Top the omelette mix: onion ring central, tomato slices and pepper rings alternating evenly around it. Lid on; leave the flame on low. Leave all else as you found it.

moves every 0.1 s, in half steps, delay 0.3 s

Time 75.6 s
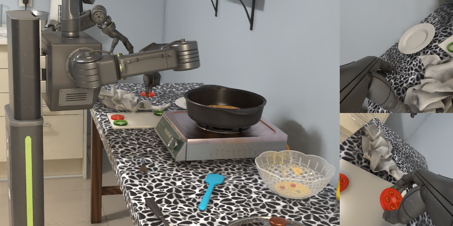C517 R485636776499600501507499600044t513512605i519569606m506568605r491535548l482535544e516580685 L449614844500600500408500462080t513510603i518411604m503410605r489410602l476412586e360602827

R587424425498522500500
R591430423500522500500t499508499i501497500m500495500r500501500e489476412
R595440419500524500500
R599450415500524500500
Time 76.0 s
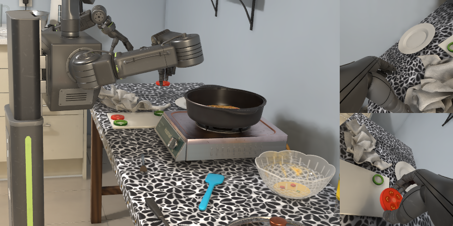C517 R500621764500600500520500598043t513513605i519569606m506568605r491535548l482535544e517573668 L449614844500600500408500462080t513510603i518411604m503410605r489410602l476412586e360602827

R601462413498524500500
R603472413498522500500
R603482413498522498500
R605490411500522498500
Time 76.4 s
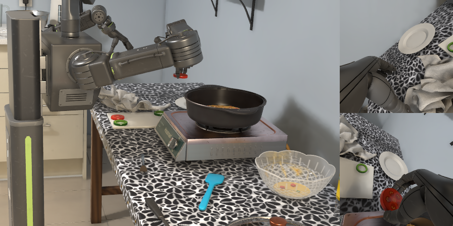C517 R516610750500600501534499594043t512513605i520568606m506568606r491535548l482535544e514571652 L449614844500600500408500462080t513510603i518411604m503410605r489410602l476412586e360603827

R605496411500524498500e485514448
R605500409500522500500t501507499m499495498e485512454
R605500411500522500500
R603506413498522500500
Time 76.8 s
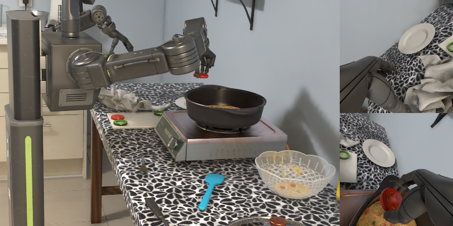C517 R535606734500600500546500589042t512513605i520568606m506568606r491535548l482535543e512574640 L449614844500600500408500462080t513510603i518411604m503410605r489410602l476412586e360603827

R595528419498526498500
R581556429498526498500
R557588451500526498500
R532608472500524498500
